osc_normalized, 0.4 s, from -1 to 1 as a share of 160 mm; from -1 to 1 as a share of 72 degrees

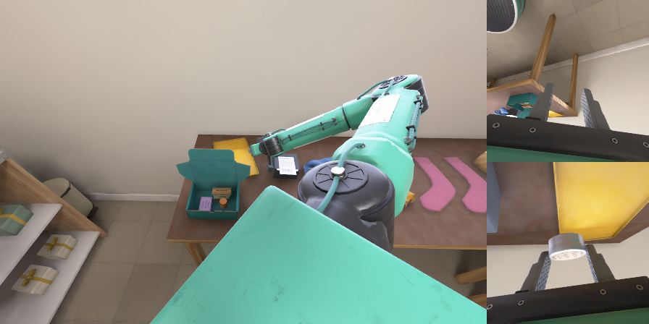R 468 -629 126, 62 -35 -70, 49 87 0, 52. L 678 326 229, 1 -57 -82, 100 1 0, 40. Base. Head -52 46. Camera 104 -64 739, 42 -54 -72, -79 -62 0

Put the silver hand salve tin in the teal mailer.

[-0.588, 0.321, 0.124, -0.002, -0.003, -0.067, 0.09, 0.000, 0.000, 0.000, 0.000, 0.000, 0.000, 0.27, 0.000, 0.000, 0.000, 0.000, 0.000]
